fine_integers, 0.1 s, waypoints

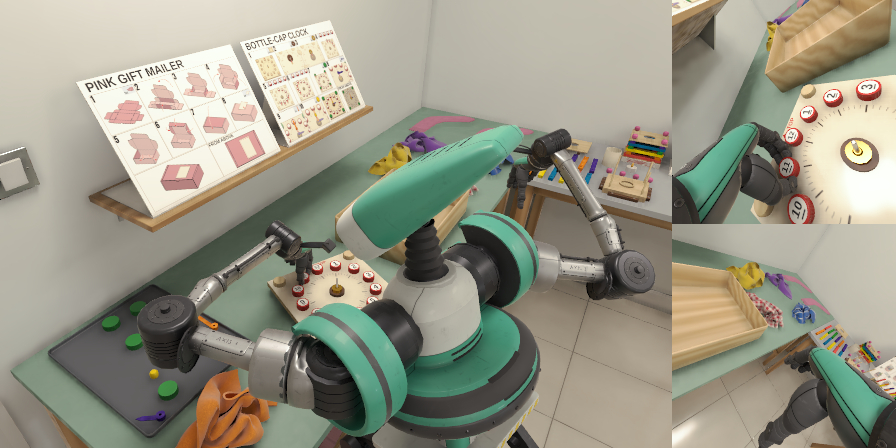R 222 -587 207, 1 2 -100, 65 -76 -1, 96, tips 15 -12 123, 21 106 124, 4 106 125, -13 107 122, -28 104 102. L 499 -46 49, 0 0 -100, -62 79 0, 23, tips 15 -27 124, 24 -65 125, 5 -63 124, -10 -43 56, -22 -42 51. Base. Camera -239 528 824, 61 -57 -55, -68 -73 1
22240,-58713,20690,-29345,-10843,-260,9600,1498,-1204,12306,2110,10565,12424,396,10633,12532,-1253,10669,12162,-2814,10437,10222,49896,-4587,4884,10236,-29644,18,2253,1491,-2655,12433,2352,-6491,12450,542,-6324,12427,-1019,-4252,5607,-2176,-4159,5107,0,0,0

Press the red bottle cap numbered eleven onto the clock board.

22325,-58728,20685,-29342,-10840,-246,9600,1492,-1200,12307,2113,10562,12425,393,10631,12533,-1256,10666,12164,-2816,10434,10224,49889,-4591,3503,10223,-29605,-57,844,1762,-5180,11625,2195,-5461,12131,542,-5142,11946,-1034,-4282,5598,-2101,-4062,5175,36,24,2
